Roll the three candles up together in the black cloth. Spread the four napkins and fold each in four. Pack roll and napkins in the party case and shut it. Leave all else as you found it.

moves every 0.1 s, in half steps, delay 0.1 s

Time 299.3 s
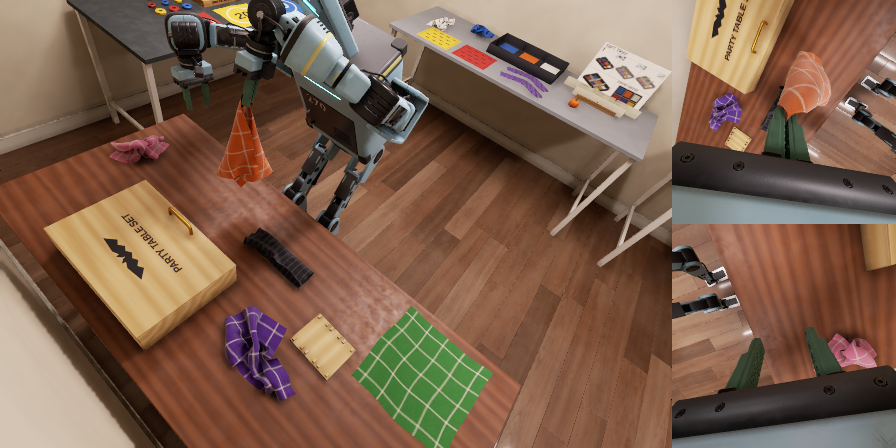C550 R426687516512598483427497432050e407666595 L472640459483597480536525590001e550618453

R526508494485510487500 L500500500504474505500
R526508494485510487500 L500500500505474506500
R526510491487510487500 L500500500505474506500
R526508491487510487500 L498500499504474505500e501492506
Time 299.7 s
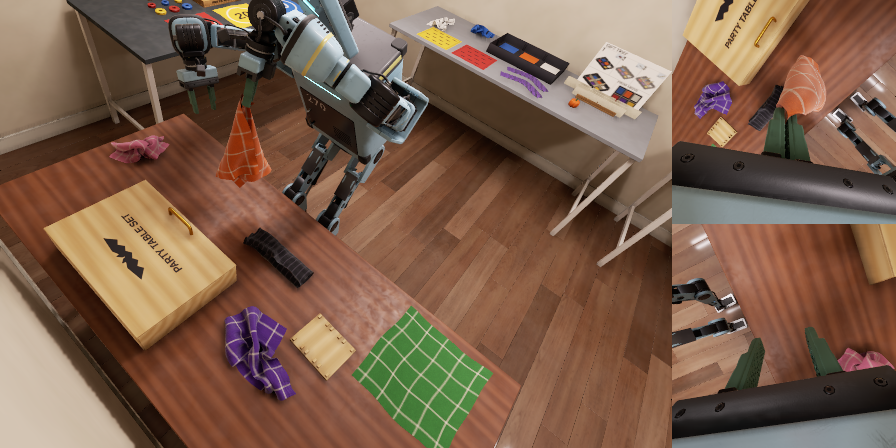C550 R431689514518594472422497438050e407668599 L472640459483596480519523595001e550618453

R524508492485510487500 L498500499504474505500
R525508495485512487500 L500500500505474506500
R524506492485512487500 L502500501505474506500
R526506491485510490500 L501500498507474504500
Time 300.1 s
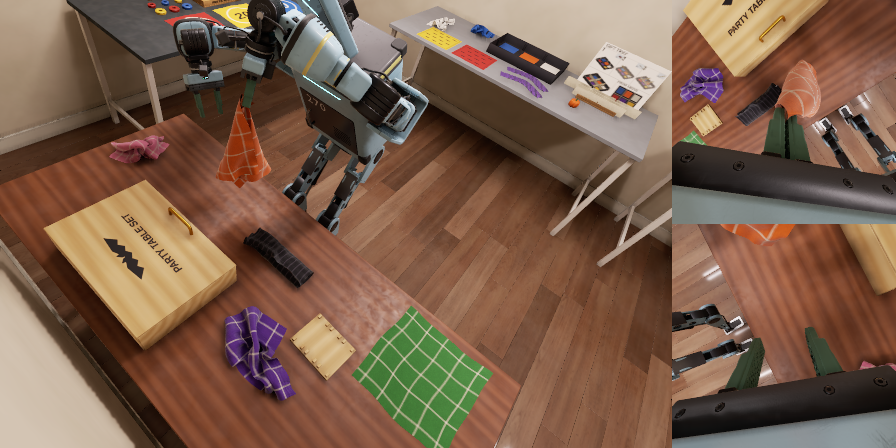C550 R436691513525589461417499445050e408671605 L472640459483596480499520598001e550617454

R523508491483508489500 L501500498505474503500
R523506491483506489500 L500500500504474505500
R522504489482506490500 L499500502504474505500
R523504487482506490500 L500500500505474506500
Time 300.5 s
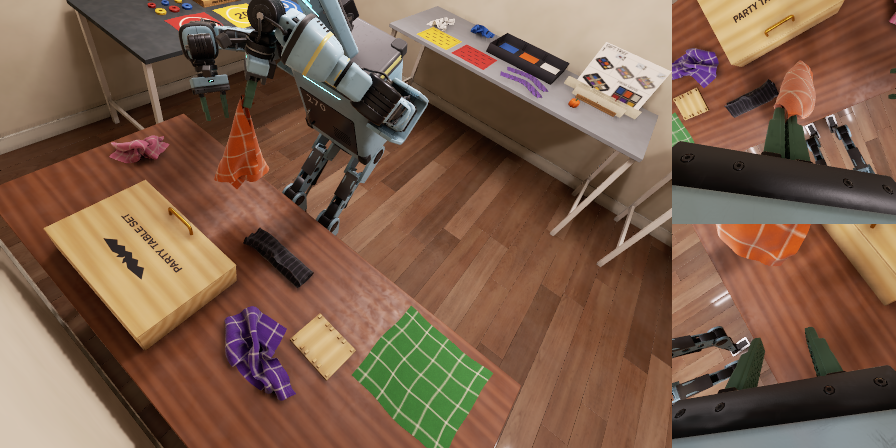C550 R441692511529581449413500450050e409674610 L472640459483597480479516596001e550617454

R523504487481506489500e506504526 L500500500505474506500
R522504489480506491500 L500500500504474505500
R522504489480504491500 L500500500504474505500
R521504487481504492500 L500500500504474505500e505494503
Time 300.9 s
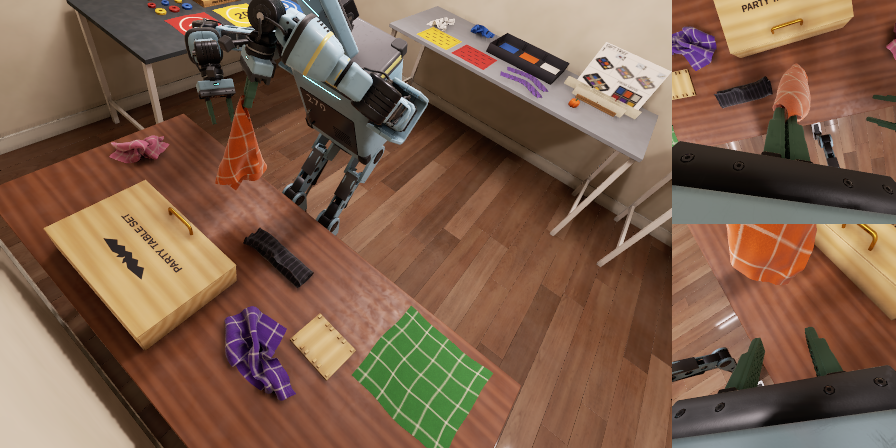C550 R447693508532569435411499455050e411676616 L472640459483597480458512590001e551616454

R522502486481504492500 L500500500505474506500
R523500487480504491500 L500500500505474506500
R522502489480504491500 L500500500505474506500
R522504489480504491500 L500500500504474505500
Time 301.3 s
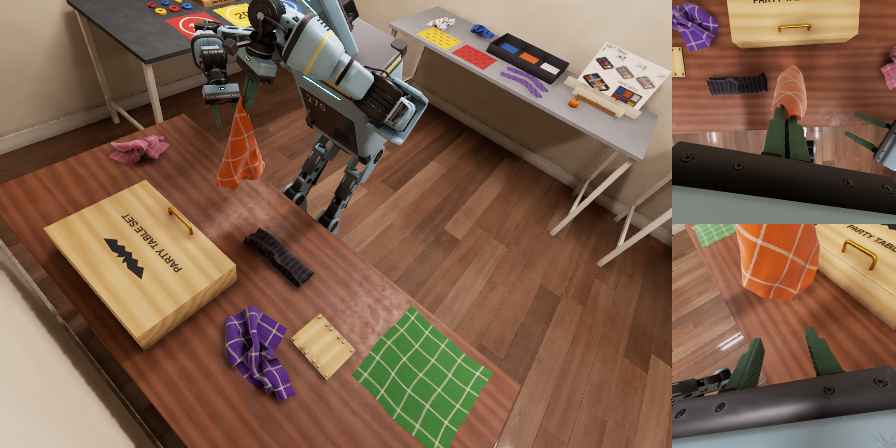C550 R451693505534559426410498457050e412678618 L472640459483597480443507582001e551616454

R521504487482506490500 L500498500504474505500
R521502487482506490500 L500498500505474506500
R522502489480504491500 L500500500505474506500
R522502489480504491500 L500500500504474505500e502492504
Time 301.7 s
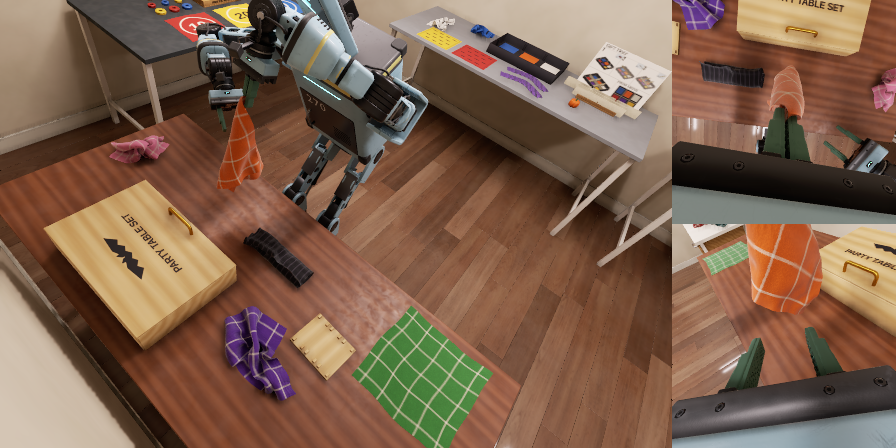C550 R455694502534545418408499461050e413681621 L472640459483596480427502569001e551615455

R522502489481504492500 L500500500504474505500
R521502490481504492500 L500500500504476505500
R518502491483504493500 L500502500505478503500
R516500491486504493500 L500500500505480503500
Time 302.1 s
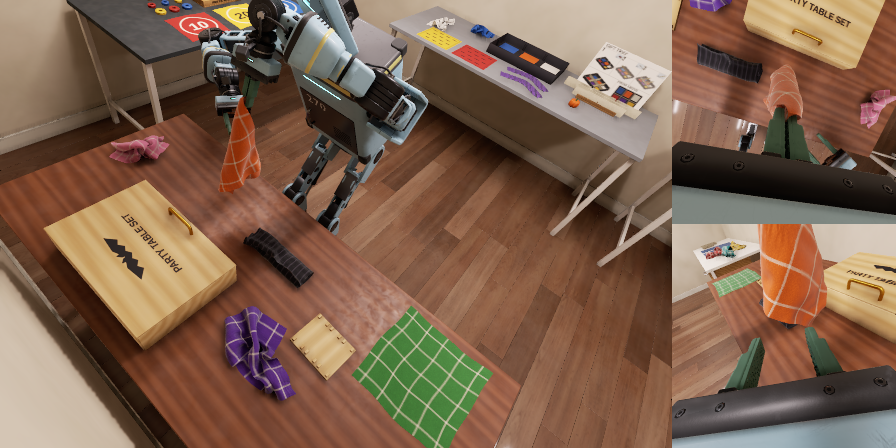C550 R460695500534529410406499465050e416689621 L472640459483596480415496552001e552614455

R512500493489502495500 L500500500502486504500
R507500497 L500500500501492503500
R503500499498500499500 L500500500502496501500
hold
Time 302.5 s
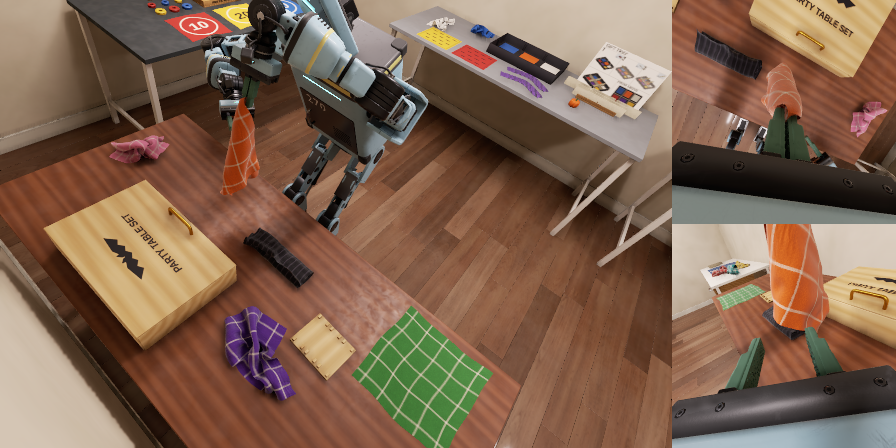C550 R462695499533522408406500466050e417692621 L472640459483596479410494544001e552614455

L500500500
hold
hold
hold
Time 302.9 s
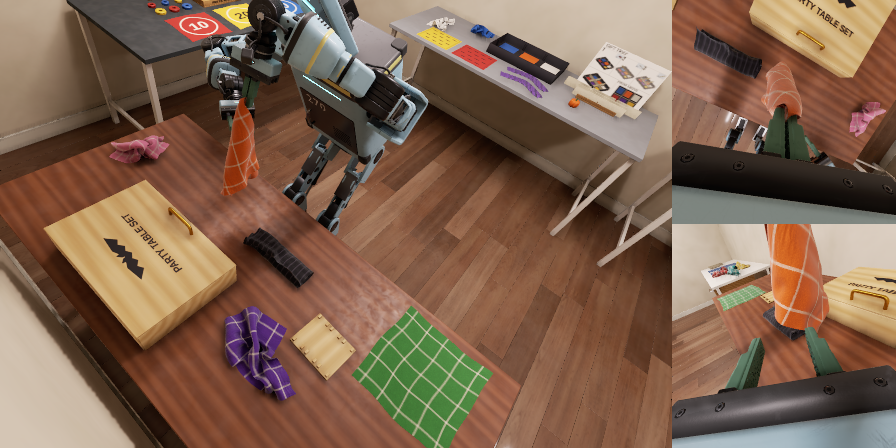C550 R463695499533522408406500466050e417692621 L472640459483597480410493543001e552614455

hold
hold
hold
hold
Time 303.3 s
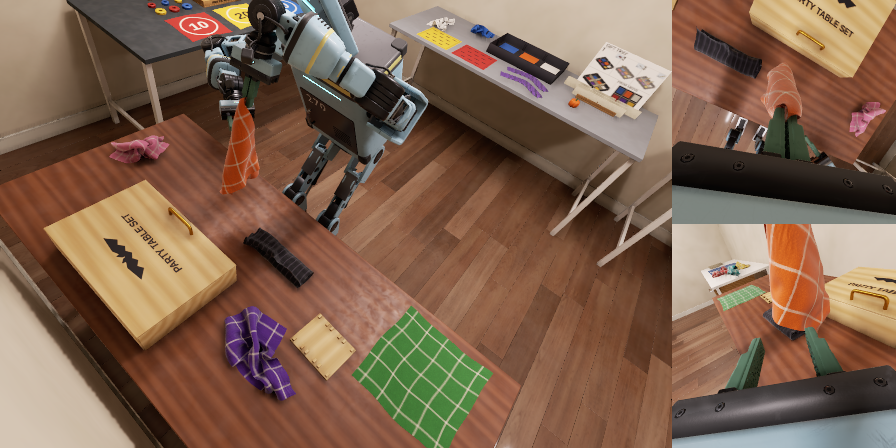C550 R463695499533522408406500466050e417692621 L472640459483597480410493543001e552614455

hold
hold
hold
hold
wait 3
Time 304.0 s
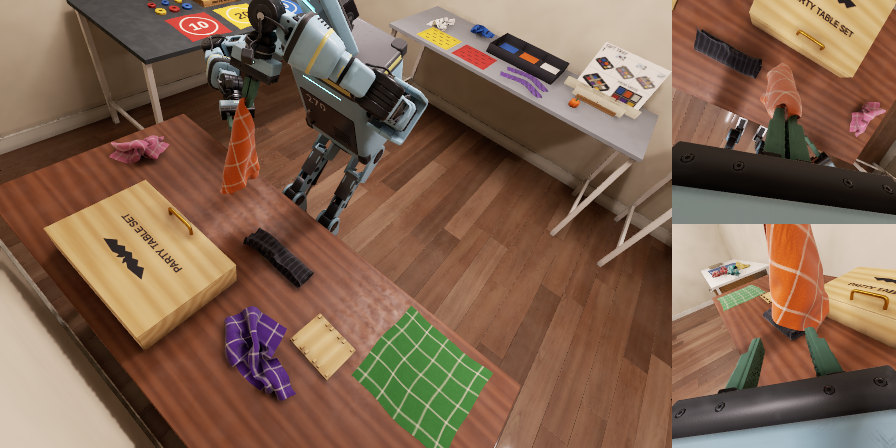C550 R463695499533522408406500466050e417692621 L472640459483597480410493544001e552614455

hold
hold
hold
hold
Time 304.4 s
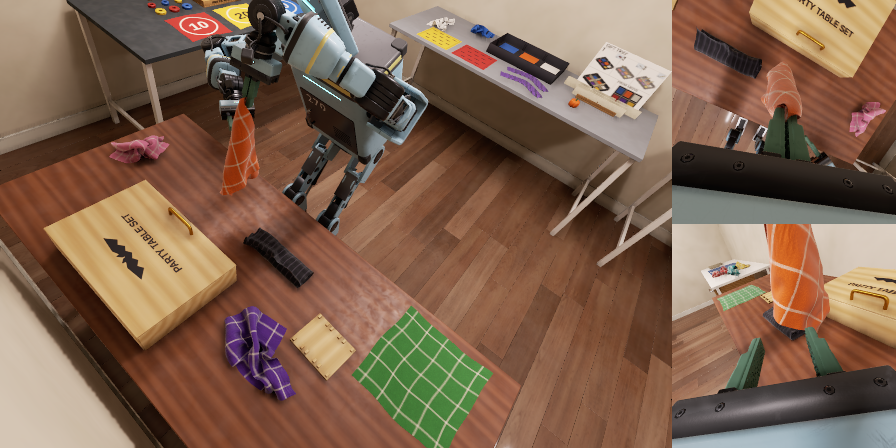C550 R463695499533522408406500466050e417692621 L472640459483597480410493544001e552614455

hold
hold
hold
hold
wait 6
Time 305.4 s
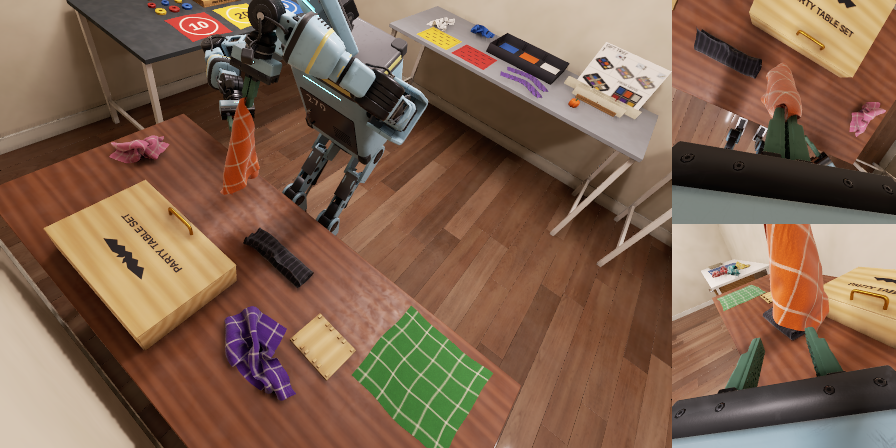C550 R463695499533522408406500466050e417692621 L472640459483597480410493544001e552614455

hold
hold
hold
hold
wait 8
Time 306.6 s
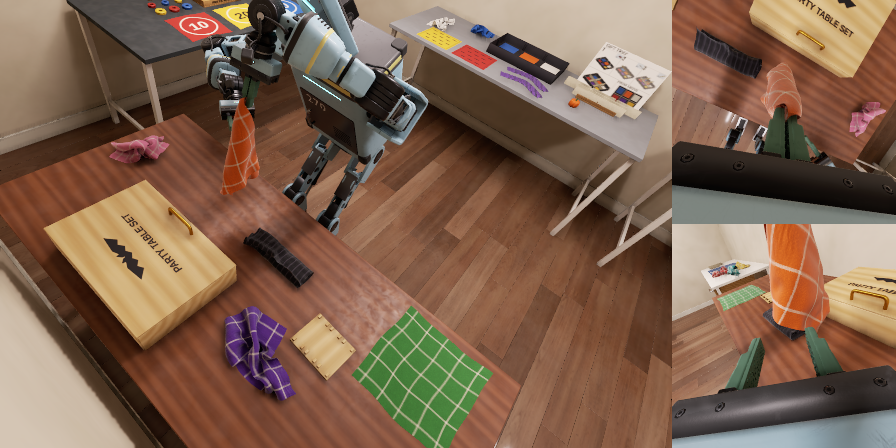C550 R463695499533522408406500466050e417692621 L472640459483597480410493544001e552614455

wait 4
R501498498 L500500500500498500500
R501496498 L500500500500494500500
R499492497 L500500500502490501500
R499490497 L500500500502488504500
